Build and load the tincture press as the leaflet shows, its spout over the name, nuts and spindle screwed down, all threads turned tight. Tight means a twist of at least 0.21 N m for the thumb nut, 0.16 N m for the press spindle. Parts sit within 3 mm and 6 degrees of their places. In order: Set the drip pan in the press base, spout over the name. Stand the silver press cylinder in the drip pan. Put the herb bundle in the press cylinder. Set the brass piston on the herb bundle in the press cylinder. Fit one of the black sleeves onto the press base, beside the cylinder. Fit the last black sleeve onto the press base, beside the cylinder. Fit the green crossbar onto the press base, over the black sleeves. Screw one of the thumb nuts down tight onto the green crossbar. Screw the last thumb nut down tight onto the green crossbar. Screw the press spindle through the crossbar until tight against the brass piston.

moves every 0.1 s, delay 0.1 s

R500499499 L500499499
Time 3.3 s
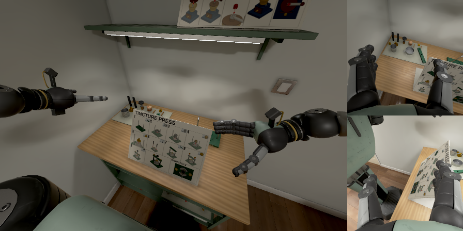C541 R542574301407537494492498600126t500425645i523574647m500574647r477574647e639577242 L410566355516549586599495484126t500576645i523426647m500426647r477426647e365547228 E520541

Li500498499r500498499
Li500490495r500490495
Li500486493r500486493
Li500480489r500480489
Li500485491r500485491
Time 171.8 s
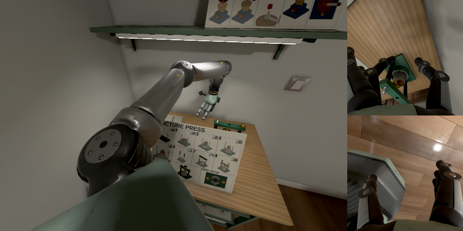C541 R554780158514599495512494401126t500425645i523574647m500574647r477574647e531634149 L559628410501600499566500575042t500531645i523398629m500471646r477401632e508542360 E558541

L450510516499452498500e453509515
L449507514499452498500e451506512
Re500500500 L447504512499452498500e449502508
L447501510500453498500
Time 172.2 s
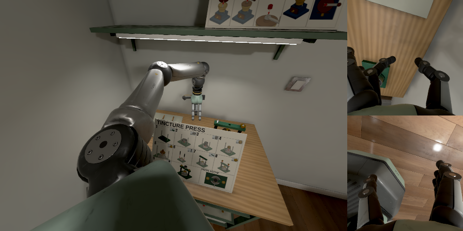C541 R554780158514599495512494401126t500425645i523574647m500574647r477574647e531635149 L537632418505600500498500600042t500531645i523398629m500471646r477401632e486545366 E558541

L446499508500453498500
L445496506500453498500
L444496505501453498500
L445496506501453499500
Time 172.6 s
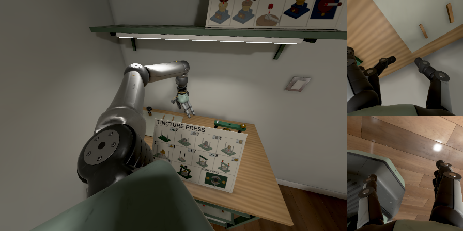C541 R554780158514599495512493401126t500425645i523574647m500574647r477574647e531634148 L516632421507600504440501580042t500531645i523398629m500471646r477401632e462547367 E558541

L450496505501457499500
L456496504501462500500
L463497503501469500500
L472497502501476500500
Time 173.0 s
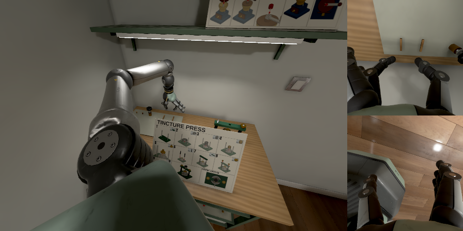C541 R554780158514599495512494401126t500425645i523574647m500574647r477574647e531634149 L492630424503599510402501521042t500531645i523398629m500471646r477401632e445551363 E558541

L481498501501484500500
L489498500501491501500
L496499499500496501500
L499499499500499500500
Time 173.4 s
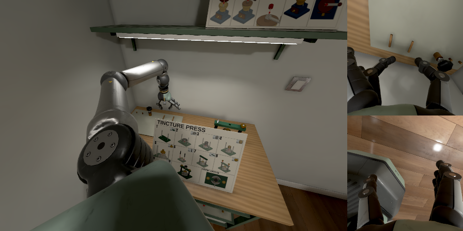C541 R554780158514599495512493401126t500425645i523574647m500574647r477574647e531634149 L485630425501599511400501500042t500531645i523398629m500471646r477401632e440552361 E558541

hold
hold
hold
hold
Re500499500 L501498498e501495500
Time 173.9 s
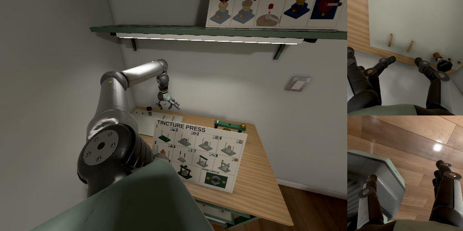C541 R554780158514599495512494401126t500425645i523574647m500574647r477574647e531634149 L484630425501599511400501499042t500531645i523398629m500471646r477401632e440552361 E558541

L501497498
hold
hold
L500499499
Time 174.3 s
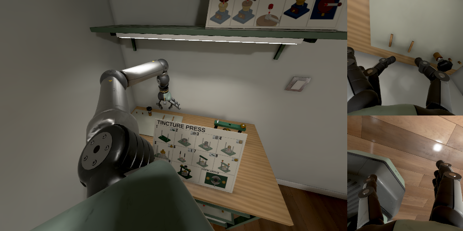C541 R554780158514599495512493401126t500425645i523574647m500574647r477574647e531634149 L485630425501599511400501499042t500531645i523398629m500471646r477401632e440551361 E558541

hold
B500500505
B502498518
B504497536
B505496551
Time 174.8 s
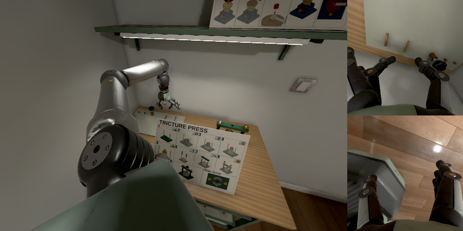C541 R554780158514599495512493401126t500425645i523574647m500574647r477574647e531634149 L485630425501599511400501499042t500531645i523398629m500471646r477401632e440551361 E558541

B506495558
B506494559
B505495551
B504497538
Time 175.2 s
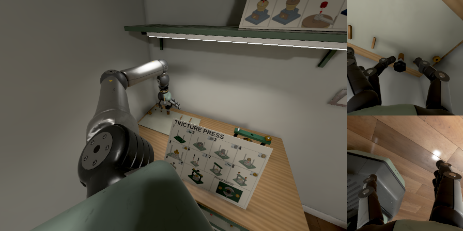C541 R554780158514599495512493401126t500425645i523574647m500574647r477574647e531634149 L485630425501599511400501499042t500531645i523398629m500471646r477401632e440551360 E558541

B502499520
hold
hold
hold
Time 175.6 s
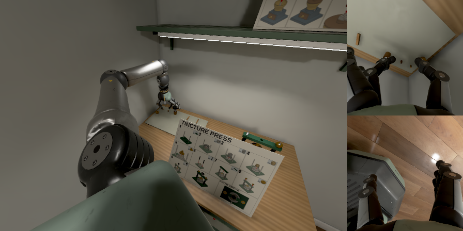C541 R554780158514599495512493401126t500425645i523574647m500574647r477574647e531634149 L485630425501599511400501499042t500531645i523398629m500471646r477401632e440551360 E558541

hold
hold
hold
hold
L498497501499497500500
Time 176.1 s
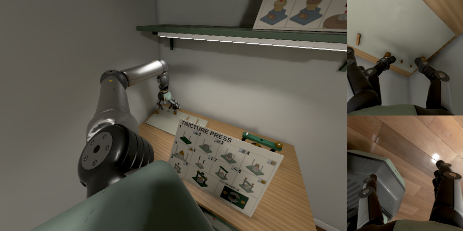C541 R554780158514599495512493401126t500425645i523574647m500574647r477574647e531634149 L485630425501599511400501499042t500531645i523398629m500471646r477401632e440551361 E558541

L495495503499493500500
L493495507499487500500e508494502
L490498511499481500500e512492504
L488501514499474500500e516493505
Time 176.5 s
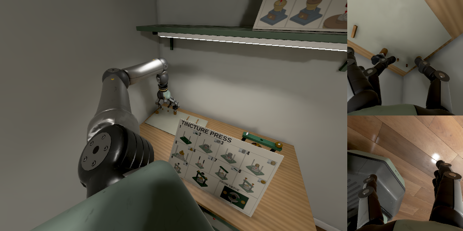C541 R554780158514599495512493401126t500425645i523574647m500574647r477574647e531634149 L483629428499600509401501484042t500531645i523398629m500471646r477401632e442549361 E558541

L484507516499467500500
L482513517501463501500
L481518517503460502500
L483521514504461504500
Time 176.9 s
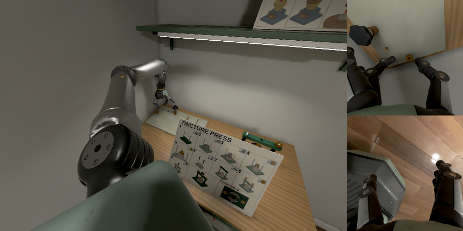C541 R554779158514599495512494401126t500425645i523574647m500574647r477574647e531634148 L475633435494600508422500437042t500531645i523398629m500471646r477401632e450548364 E558541

L485522510504466505500
L487520507503473505500
L489516504503479504500
L492510502502486503500
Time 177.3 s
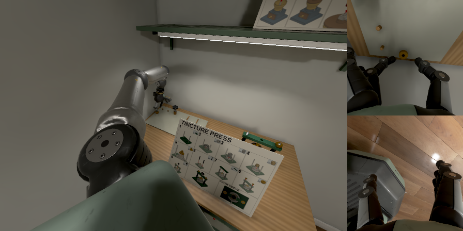C541 R554780158514599495512493401126t500425645i523574647m500574647r477574647e531634148 L469643440483598507460499408042t500531645i523398629m500471646r477401632e461552367 E558541

L494505500501492502500
hold
hold
hold
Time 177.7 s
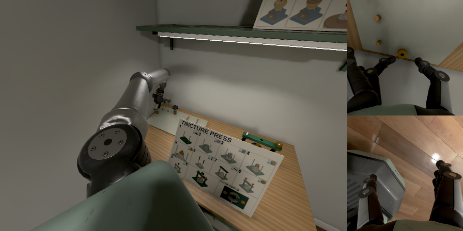C541 R554780158514599495512493401126t500425645i523574647m500574647r477574647e531634148 L466646440480598506470500405042t500531645i523398629m500471646r477401632e466555367 E558541

hold
L499501500
L498503502
L498508504
L497512504
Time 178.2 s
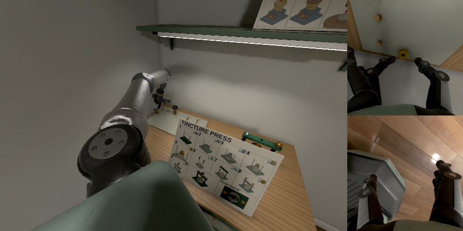C541 R554780158514599495512494401126t500425645i523574647m500574647r477574647e531634148 L466647442480598506470500405042t500531645i523398629m500471646r477401632e467556367 E558541

L496513503e512510500
L496513502e509509499
L496509500e506510499
L497506499e504508499
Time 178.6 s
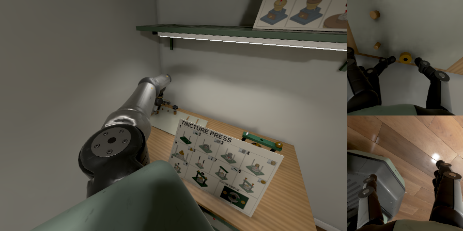C541 R554780158514599495512493401126t500425645i523574647m500574647r477574647e531634148 L464653443480598506470500405042t500531645i523398629m500471646r477401632e473561367 E558541

Le502503500
hold
hold
hold
L500499498t500496500m500503500r500496497
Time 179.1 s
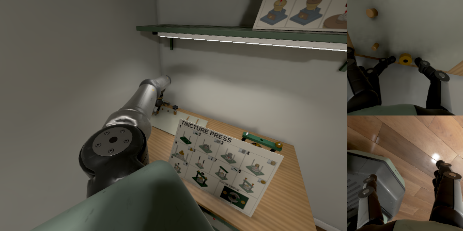C541 R554780158514599495512494401126t500425645i523574647m500574647r477574647e531634149 L464655443480598506470500405042t500531645i523398629m500471646r477401632e474563367 E558541

L500500498t500495500m500505500
Lt500495500
L500499498t500495500m500505500
Lt500495500m500505500
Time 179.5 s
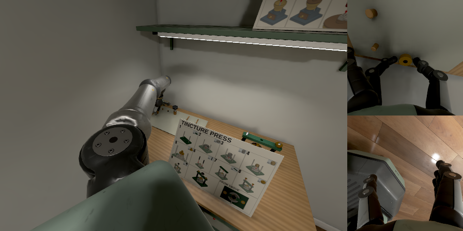C541 R554780158514599495512493401126t500425645i523574647m500574647r477574647e531634149 L464655443480598506470500405034t500527645i523398629m500475646r477398630e474563367 E558541

Lt500495500
Lt500495500m500505500
Lt500499500m500501500
Lt500495498i500501501m500508497r500502502
Lt500490496i500503503m500515494r500505504
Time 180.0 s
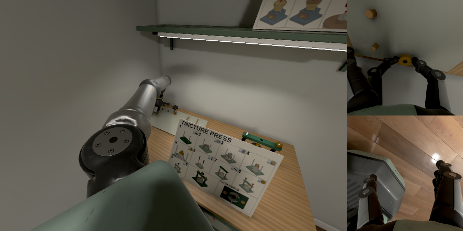C541 R554780158514599495512494401126t500425645i523574647m500574647r477574647e531634149 L464655443480598506470500405026t500523645i523398629m500479647r477397629e474563367 E558541

L500497498t500487495i500506505m500519492r500506505
L500493498i500506505m500518493r500506505
L500487499501501500500i500506505m500519493r500506505
L501482499501504501500t500492498i500506505m500513496r500506505
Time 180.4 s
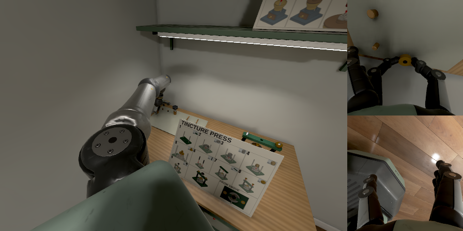C541 R554780158514599495512493401126t500425645i523574647m500574647r477574647e531634149 L464654443480598506470500405023t500522644i523403633m500480646r477403634e473562367 E558541

L504473499501508502500t500495499i500507505m500508498r500507505
L508465499501512503500t500494498i500507504m500510497r500504503
L514461496502515504500t500492497i500507504m500512496
L520462492502517504500t500491497i500507504m500514495r500501501
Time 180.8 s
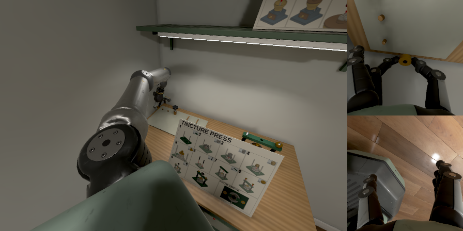C541 R554780158514599495512493401126t500425645i523574647m500574647r477574647e531634149 L467641444478597511456500410024t500522645i523412640m500480646r477410639e467553367 E558541

L528466487502518504500t500490497i500507504m500516495
L535471482502517503500t500489496i500507504m500518493
L542479476502514502500t500488496m500519493
L546486472501511501500i500504501e502490499
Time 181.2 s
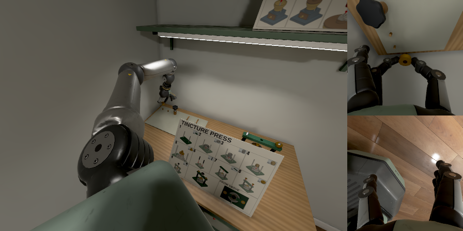C541 R554780158514599495512494401126t500425645i523574647m500574647r477574647e531634149 L481628438477595520435501424023t500522644i523419644m500480646r477411640e458545366 E558541

L549490469500509500500e511485500
L550491466500508500500e517485501
L551492465499508500500e520485500
L550493466499508500500t500490497m500516495e524487500
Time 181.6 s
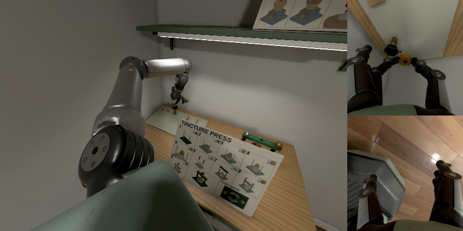C541 R554780158514599495512493401126t500425645i523574647m500574647r477574647e531634148 L500624427479595524425501433023t500522644i523423645m500481646r477411640e460540365 E558541

L551492466499508499500t500489496i500500501m500518493e527488500
L551492466499508499500t500490497m500516494e530489499
L550492467500508500500t500491497m500514495e533490498
L551493466500508500500t500495499m500508498e537484494
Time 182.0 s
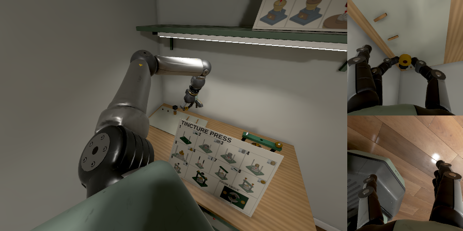C541 R554780158514599495512494401126t500425645i523574647m500574647r477574647e531634149 L525621411483595526417500444023t500522644i523422645m500480646r477411640e472534365 E558541

L551493466499508499500i500499499e539483492
L550491466499508499500m500509497e539488491
L549492467500508500500t500494498e541486487
L550493467500508500500r500499499e544485483
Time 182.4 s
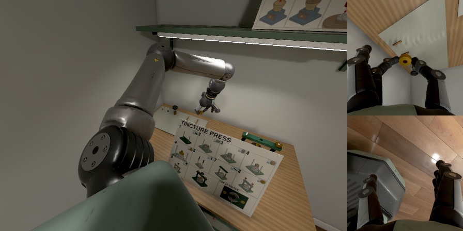C541 R554780158514599495512494401126t500425645i523574647m500574647r477574647e531634149 L548618397486595527411500455024t500522645i523422645m500480646r477411640e488528363 E558541

L551492466500508499500i500499500m500508497e543490482
L550492466499508499500e542494481
L550492467499508499500i500499500r500502501
L550492467500508499500m500510497r500504502
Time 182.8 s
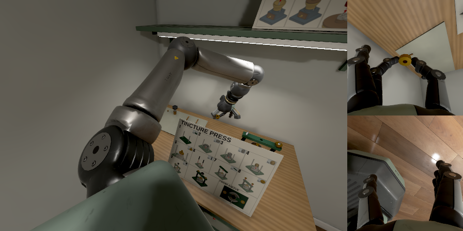C541 R554780158514599495512494401126t500425645i523574647m500574647r477574647e530634149 L568616385489595528406500465024t500522645i523420644m500480646r477411640e507523355 E558541

L549493467500507500500t500493498i500501500m500512496r500504503
L548493467499507500500t500492497m500514495r500505503
L542495470498506499500t500490497i500502500m500516495r500503502
L534496474497503498500t500489497m500517494r500499499e528500474
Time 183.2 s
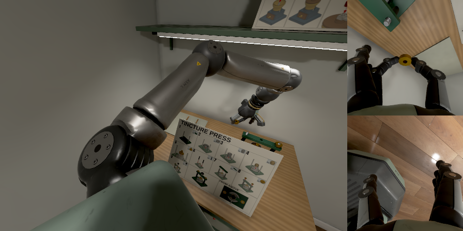C541 R554780158514599495512494401126t500425645i523574647m500574647r477574647e530634149 L590613371492596528403500475024t500522645i523421645m500480646r477414642e525524344 E558541

L524498480496501498500t500488496m500519493r500499499e522497477
L518498485496501499500e515500482
L509499491496500499500r500502501
L503500495497499499500i500500501r500503502
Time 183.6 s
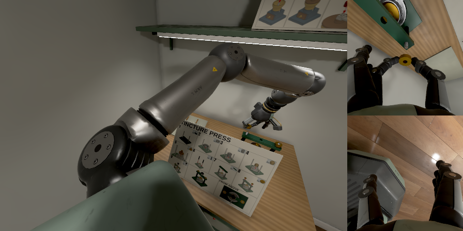C541 R554780159514599495512494401126t500425645i523574647m500574647r477574647e530634149 L603612361495597523402500478023t500522645i523422645m500481646r477416642e535524335 E558541

hold
hold
Lr500500499
hold
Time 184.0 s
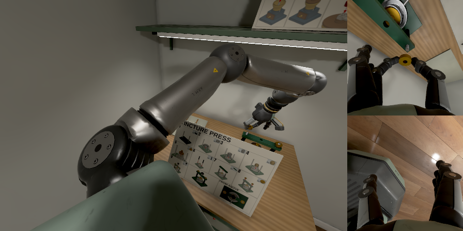C541 R554780158514599495512494401126t500425645i523574647m500574647r477574647e530634149 L604613360495598521403500478023t500522645i523422645m500481646r477418644e536524334 E558541

Lr500500499
Lr500504501
L498500500
L497500501
hold
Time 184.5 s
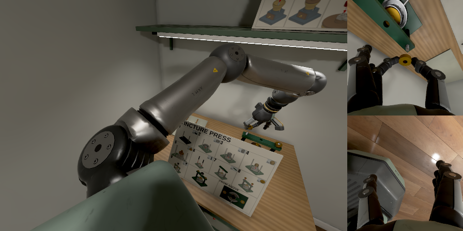C541 R554780158514599495512494401126t500425645i523574647m500574647r477574647e530634149 L604613360496598521403500478023t500522645i523422645m500481646r477421644e536524334 E558541

hold
hold
L499500499
L499501498
L498502497
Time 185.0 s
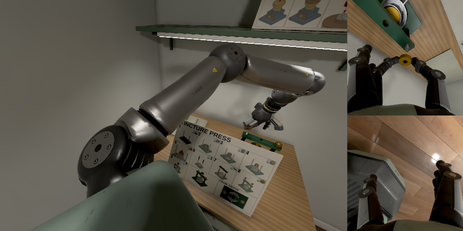C541 R554780159514599495512494401126t500425645i523574647m500574647r477574647e530634149 L604613361496598521403500478023t500522645i523422645m500481646r477422644e536524335 E558541

L498502496
L498502496
L499502496500499499500
L499503497
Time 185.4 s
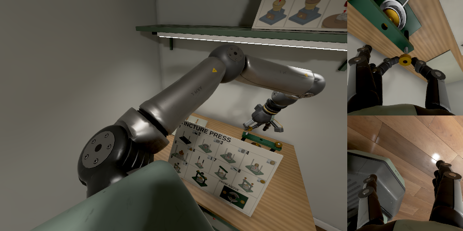C541 R554780158514599495512494401126t500425645i523574647m500574647r477574647e530634149 L603614359495598521403500478023t500522645i523422645m500481646r477422644e535525335 E558541

L498503498
L498504498
L499504499
L499504500t500490497m500516494r500500501
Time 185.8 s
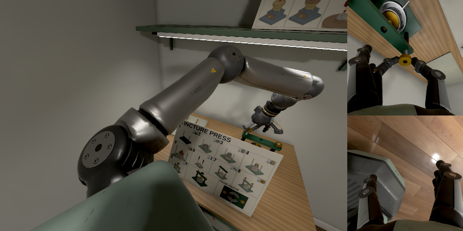C541 R554780158514599495512494401126t500425645i523574647m500574647r477574647e530634149 L603616358496598521403501477023t500522645i523422645m500481646r477422644e535526336 E558541

L498504500t500494498m500510497r500501501
L498505500t500495499i500500499m500508498r500500501
L499505500i500499499m500508497r500499500
L499504500i500498499r500498499
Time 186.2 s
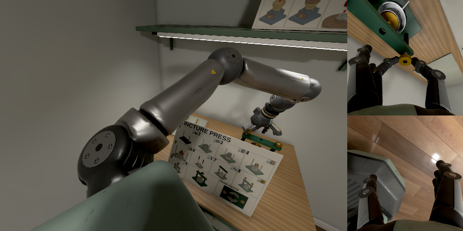C541 R554780159514599495512494401126t500425645i523574647m500574647r477574647e530634149 L603618358496598521403501477024t500522645i523422645m500480646r477422645e535527336 E558541

L499503500
L498503500
L498503500
L499503500
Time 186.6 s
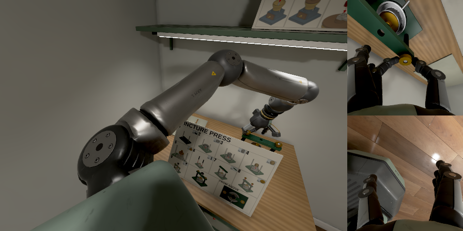C541 R554780159514599495512494401126t500425645i523574647m500574647r477574647e530634149 L603620358496598521403501477024t500523645i523421644m500480646r477421644e536528336 E558541

hold
L499499500t500492498m500510497
Lt500491497i500501500m500512496r500501500
hold
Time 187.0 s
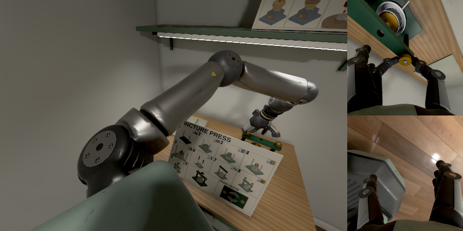C541 R554780159514599495512494401126t500425645i523574647m500574647r477574647e530634149 L604621358496598521403501477024t500522645i523421644m500480646r477420644e536528336 E558541

Lr500501501
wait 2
Lt500493498i500501501m500510497r500502500
L499500500499500501500t500496499i500499500m500506499r500499499
L499499501494500500500i500496498m500505499r500495498
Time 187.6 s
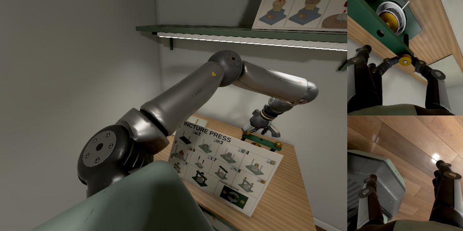C541 R554780159514599495512494401126t500425645i523574647m500574647r477574647e530634149 L603621358496598521403501477024t500522645i523422645m500480646r477422645e536528336 E558541

L498499502489500498500t500497499i500493497m500504499r500492496
L498500503487500497500i500492496r500492496
L498499502487500497500i500493496r500494496
L498499502492500498500i500495497r500495497
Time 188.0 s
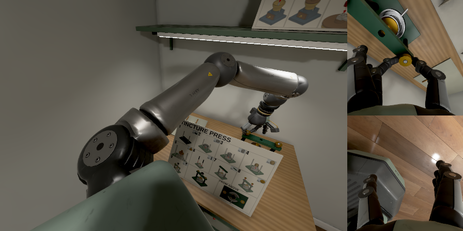C541 R554780159514599495512494401126t500425645i523574647m500574647r477574647e530634149 L603621358498600505403500477025t500523645i523414641m500480646r477414641e534530339 E558541

Lt500496499m500505499
L499499500m500504499
Li500499499r500499499
Lr500499499
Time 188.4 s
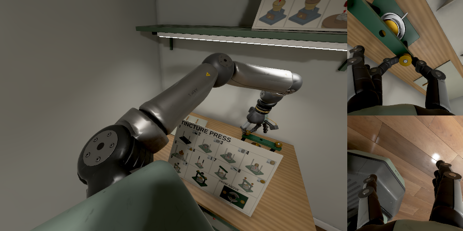C541 R554780159514599495512494401126t500425645i523574647m500574647r477574647e530634149 L603621359499600500403500477025t500523645i523411639m500480646r477411639e533531341 E558541

Li500499499
L499500500500502499500m500505499
L499500500500510499500t500494498i500502501m500508498r500502501
L498499500500521500500t500493498i500505503m500509497r500505503
L498499499500536500500t500494498i500506503m500508497r500505503
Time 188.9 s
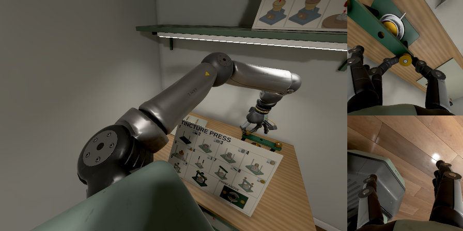C541 R554780159514599495512494401126t500425645i523574647m500574647r477574647e530634149 L603621359500600500401500488025t500523645i523411639m500480646r477411639e532531341 E558541

L498499499500550500500i500505503r500505503
L498500499501556500500t500494498i500505503m500509497r500505503e501495497
L498499500501557500500t500493498m500512497r500505503
L498499500500557500500t500491497i500505503m500513496r500505503e500500500
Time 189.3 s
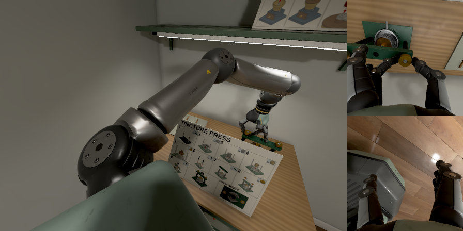C541 R554780159514599495512494401126t500425645i523574647m500574647r477574647e530634149 L603621358500600501419500559024t500522645i523417643m500480646r477417642e532528340 E558541

L498500500500556500500t500490497m500516495r500504502e499504502
L497500501500557499500t500489496m500517493e499502502
L497499500501557499500t500488496i500502501m500519493
L498499501501555500500e501500499
